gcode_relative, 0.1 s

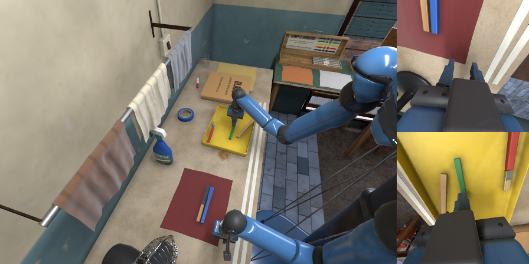R 476 -472 909, -1 0 -100, 100 -9 -1, 0. L 438 186 897, 17 0 -99, -98 3 -17, 40. Base. Camera 449 448 1845, 18 -64 -75, -97 -26 -1

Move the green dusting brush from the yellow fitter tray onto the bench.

T1 G91 G1 X0.0 Y-2.6 Z-2.8 A0.0 B0.0 C0.0 S15.0
